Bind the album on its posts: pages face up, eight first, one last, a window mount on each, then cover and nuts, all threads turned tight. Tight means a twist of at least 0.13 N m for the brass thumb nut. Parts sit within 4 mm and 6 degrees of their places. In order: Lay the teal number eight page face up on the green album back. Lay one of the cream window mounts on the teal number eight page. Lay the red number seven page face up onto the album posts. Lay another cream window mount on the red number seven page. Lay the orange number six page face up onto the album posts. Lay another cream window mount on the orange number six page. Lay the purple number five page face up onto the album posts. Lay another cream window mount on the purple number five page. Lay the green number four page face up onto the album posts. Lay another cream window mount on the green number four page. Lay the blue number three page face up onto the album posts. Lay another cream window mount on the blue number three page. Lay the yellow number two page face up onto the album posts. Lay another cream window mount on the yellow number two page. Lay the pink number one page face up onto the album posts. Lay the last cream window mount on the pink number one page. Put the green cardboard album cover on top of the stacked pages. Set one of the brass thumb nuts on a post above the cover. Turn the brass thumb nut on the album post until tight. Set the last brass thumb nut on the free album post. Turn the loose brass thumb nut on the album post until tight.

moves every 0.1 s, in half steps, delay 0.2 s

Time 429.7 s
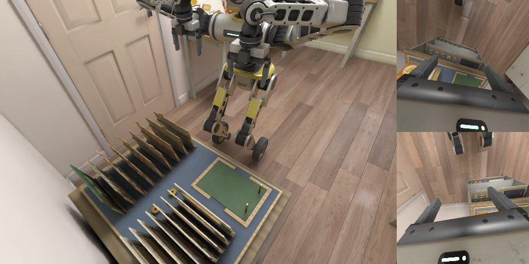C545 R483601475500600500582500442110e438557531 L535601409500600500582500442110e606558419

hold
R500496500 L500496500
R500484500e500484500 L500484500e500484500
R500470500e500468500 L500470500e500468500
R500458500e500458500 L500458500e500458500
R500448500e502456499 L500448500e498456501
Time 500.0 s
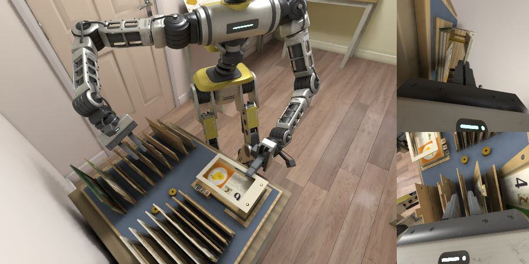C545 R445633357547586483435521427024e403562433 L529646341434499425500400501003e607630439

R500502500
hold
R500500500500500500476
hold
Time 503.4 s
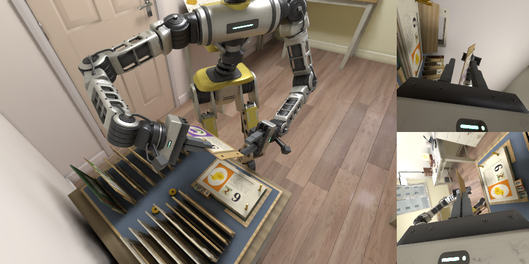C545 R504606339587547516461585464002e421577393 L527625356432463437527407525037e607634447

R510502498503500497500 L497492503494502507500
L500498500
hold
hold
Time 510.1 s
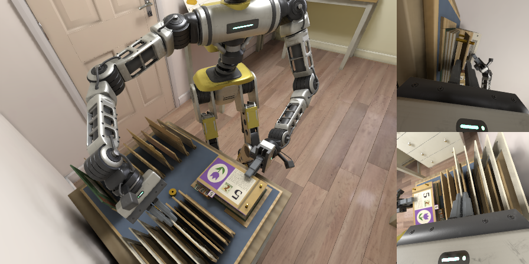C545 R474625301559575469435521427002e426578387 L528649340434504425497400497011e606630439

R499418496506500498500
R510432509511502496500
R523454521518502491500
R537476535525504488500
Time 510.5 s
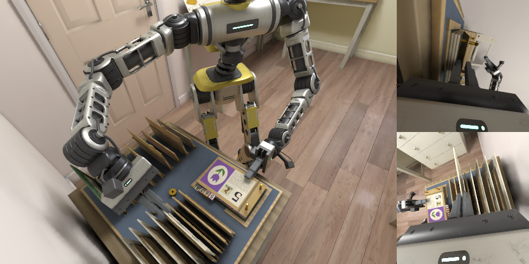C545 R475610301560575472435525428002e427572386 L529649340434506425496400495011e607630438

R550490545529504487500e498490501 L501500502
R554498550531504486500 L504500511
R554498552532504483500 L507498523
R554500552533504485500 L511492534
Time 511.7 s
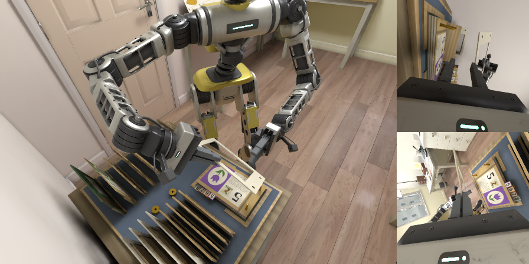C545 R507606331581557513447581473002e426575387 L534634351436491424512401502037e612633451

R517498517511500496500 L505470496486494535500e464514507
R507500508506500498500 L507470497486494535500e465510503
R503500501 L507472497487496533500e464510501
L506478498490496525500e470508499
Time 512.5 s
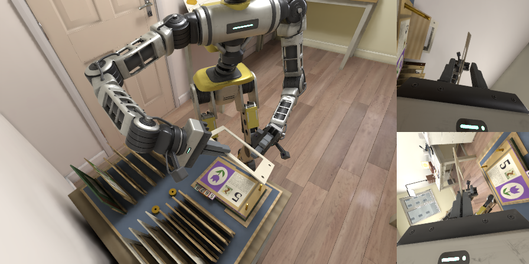C545 R512605335584552517451585481002e427575387 L536624349452455425549415519037e599637452

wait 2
L496496495
L491490488
L488484479
L484482474
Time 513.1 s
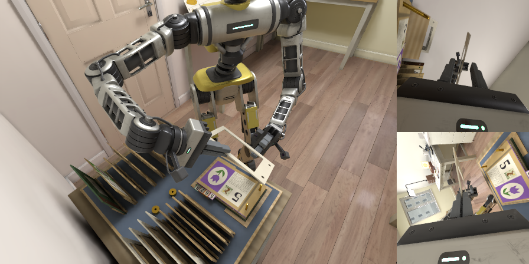C545 R512605335584552517451585481002e427576387 L536623349452455425549415519037e598637451

L485482478
L490488485
L495494491
hold
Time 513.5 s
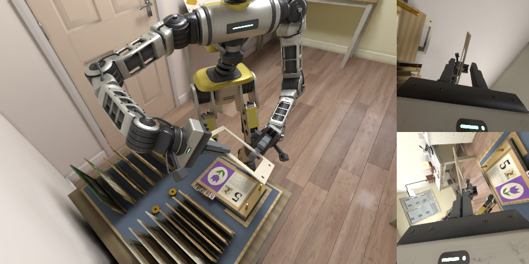C545 R512605335584552517451585481002e427576387 L533620344452455425549415519037e596636447

hold
L501500502500500500464
hold
hold
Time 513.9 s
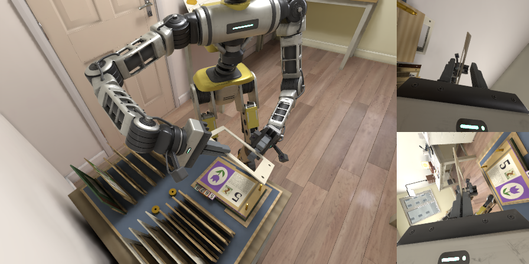C545 R512605335584552517451585481002e427576387 L532619343452455425549415519037e595636447

hold
R500500500500500500521
hold
hold
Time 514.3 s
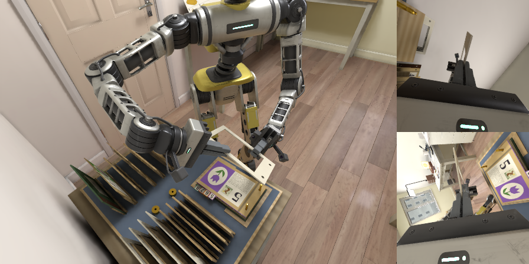C545 R512606335584552517451585481002e427576387 L532619343452455425549415519003e595636447

hold
R498500501
R491494499
R477488496498500501500
R457480493496500501500 L499506498500500496500
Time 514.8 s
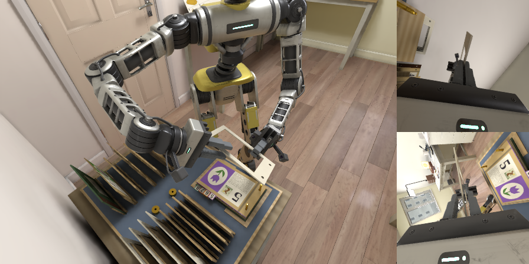C545 R511605335584552517451585481023e426575387 L532619343452455425549415519003e595636447

R435476493493498505500 L499512498501502491500
R419484495487494509500 L497524497505502485500
R408494499480492514500 L494536496507502478500
R403500503475490518500 L492544495508504471500
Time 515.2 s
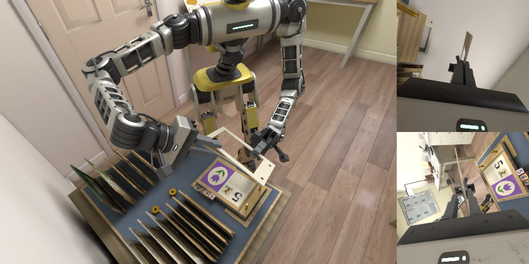C545 R500601334582555515449583477023e422573391 L532621343449458425546413518003e597636446

R401502504473490519500 L492550495510506466500
R400504502473490519500 L492552497510506466500
R400504502471490520500 L492552497510504466500
R400504502472490522500 L492548497510504470500
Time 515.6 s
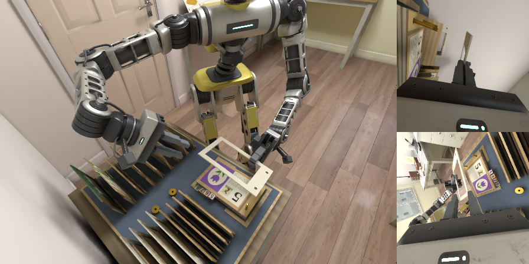C545 R479601334573568509441569459023e416570399 L530631342439476424526404510003e603633443

R400504502474490521500 L496540495508504476500
R399512500477492518500 L499528496505502481500
R400524502479492517500 L497518499504502488500
R403538503480492514500
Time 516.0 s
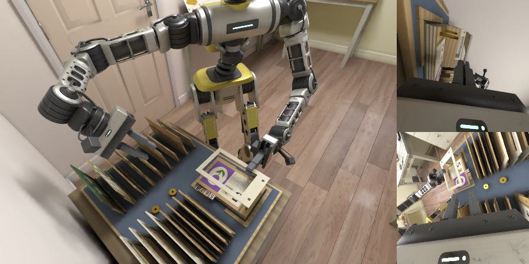C545 R457602335562579499436550442023e411568407 L529641341434494425505400504003e607631440

R407546504483494513500
R407550504485494512500
R409550503483494511500
R417550502485494510500
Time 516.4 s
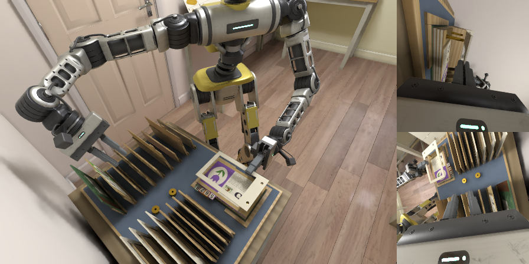C545 R434612335553584490435533432023e408567413 L529642341433497425502400502003e607630440

R432546501488496509500
R459536499492498507500
R482524498
R496512500
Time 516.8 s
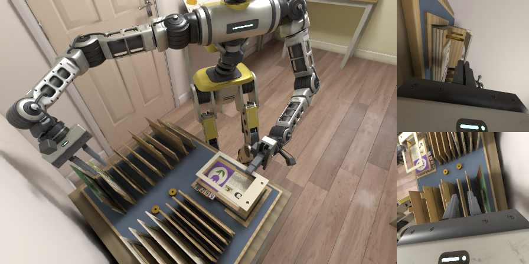C545 R420621336549586484435523427023e407567415 L529642341433497425502400502003e607630440

hold
R502500499
hold
hold
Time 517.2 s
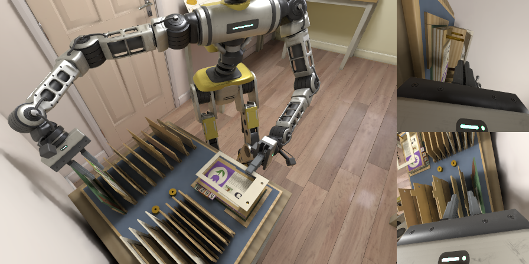C545 R419623336548586483435522427023e407567415 L529642341433497425502400502003e607630440

R504506499 L500502500
R507512497 L500504500
R513524495 L500510500502500499500
R519532493 L501512502503498497500
R521536492 L501512502
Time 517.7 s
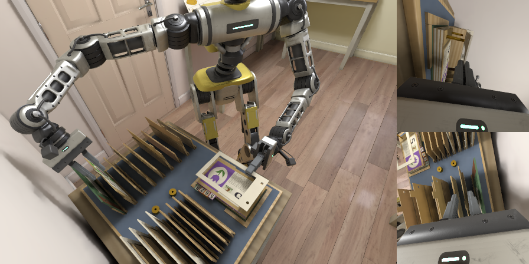C545 R420625335548586483435521427023e407568414 L529643341433497425502400502003e607630440

R519532493 L498512501502500499500
R514524497498500501500 L500510500
R507514497 L500506500
R502506499
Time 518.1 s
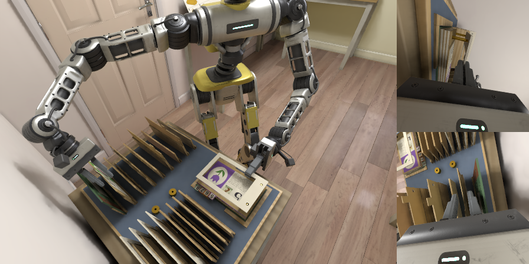C545 R424632333548586483435521427023e408569413 L529646341434499425501400500003e606631440

hold
hold
R500500500500500500476
hold
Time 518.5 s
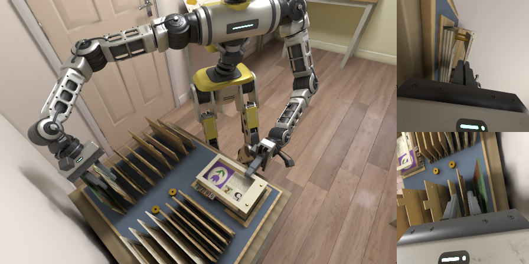C545 R424633333547586482435521427023e408569413 L529646341434499425501400500003e606631440

hold
hold
hold
hold
R503490497 L500506500503500497500
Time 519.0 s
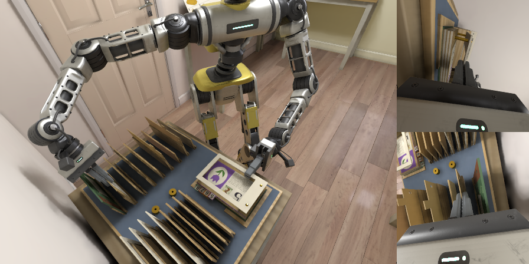C545 R424633333547586482435521427002e408570413 L529646341434499425501400500003e606631440

R507478495498500501500 L500512500506500493510
R513456489497500503500 L500514500506500493508
R517436483495500504500 L500512500507500495500
R522420479494500507500 L502508499
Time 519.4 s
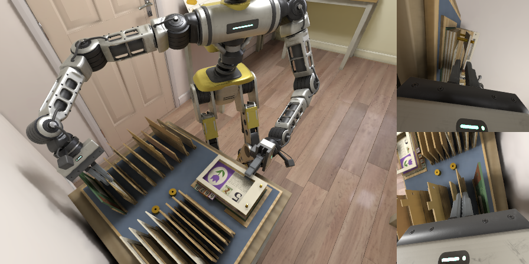C545 R426628332547586481435519427002e408569413 L529648341434504425497400497011e607630439

R527410477494500507500
R529406474493498505500
R529408474493498505500 L500500500
R531412475493500505500
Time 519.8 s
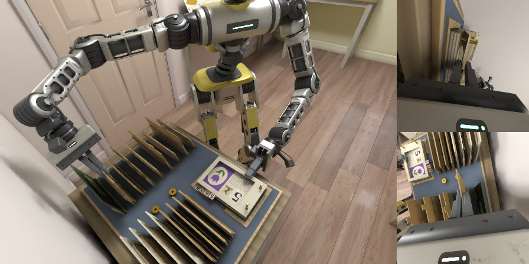C545 R431610327543588477435513425002e409567411 L529649341434506425496400495011e608630439

R535420480 L499500503
R546444491503502497500 L502500510
R558470499509502490500 L505498519
R572496509517502483500 L508494531
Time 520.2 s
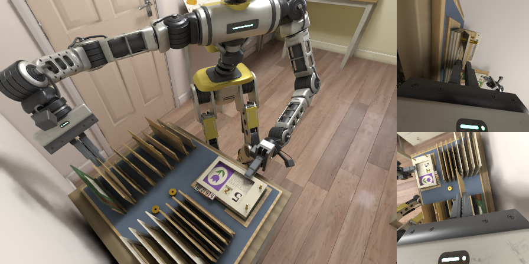C545 R439593323541588476434511426002e412567405 L529649342434506425496400495011e608630440

R581512516521504477500 L509484541
R585522521525504475500 L512464536
R584524523525504475500 L510444526496500501526
R586524523524504474500 L503440518490504508500
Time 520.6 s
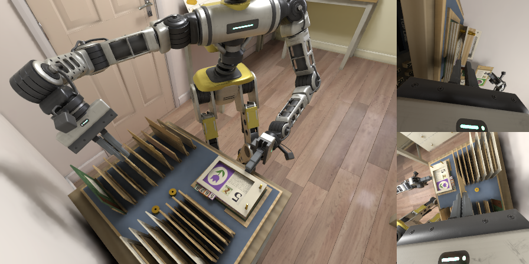C545 R456594326554583487435531431002e414568402 L531645350434506425496400495011e612631447

R586524523526504473500e508508486 L495448515485506517500
R585522521527502475500 L489456511478506521500
R585520521525502475500 L485462510475508525500
R583522522525504475500 L485466510475508525500
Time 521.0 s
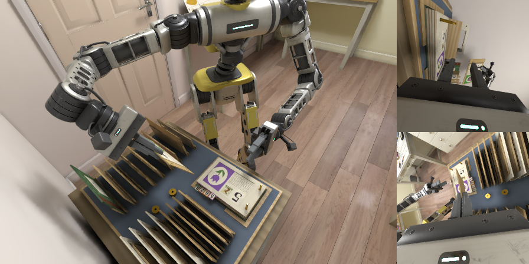C545 R477600332570571502443558442002e416571399 L530632353432488428508401508037e613632449

R583522520524506474500 L485466512475508525500
R583520520524504474500 L485468512475508525500
R583520520525504475500 L487470511477506524500
R574518519522504479500 L489476511483504517500
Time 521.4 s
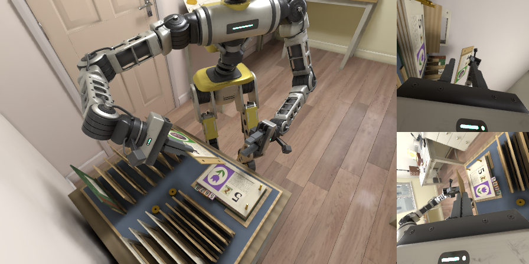C545 R493604336581557511453576455002e419575395 L527626356431466436525406523037e607634449

R561514515518502480500 L492484507489504511500
R542510509512502487500 L497492503494502507500
R526506505508502493500
R512502504
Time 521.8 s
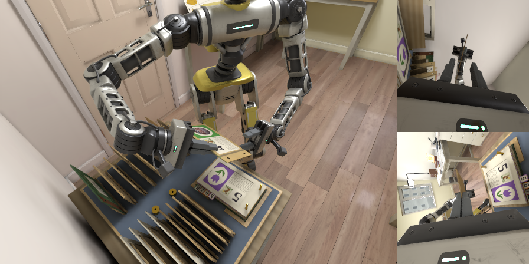C545 R506607339589543516463587467002e422580393 L526622357434453441535412531037e603635448

hold
hold
hold
L496494495
L489490489
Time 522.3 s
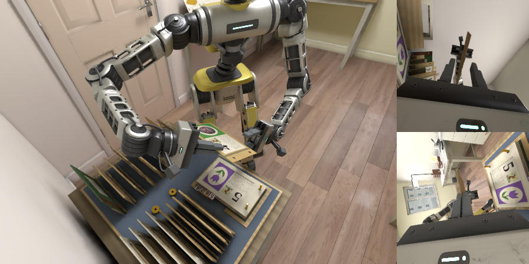C545 R508608339589542516465588469002e422581392 L526622357434453441535412531037e603635448

L480482482
L474478478
L478480481
L486488486
